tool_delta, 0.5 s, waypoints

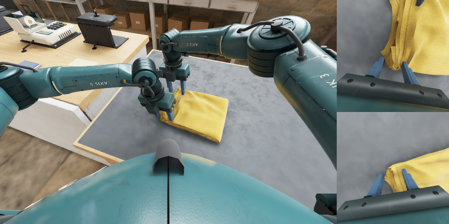R 38 419 450, 15 98 -9, 90 -17 -41, 49. L -16 418 311, 22 97 7, 90 -17 -40, 49. Base. Head 0 52. Camera 1282, 0 79 62, 100 0 0

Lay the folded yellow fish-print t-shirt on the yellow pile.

R500498510499500500500 L499498510500499500500 B500500500
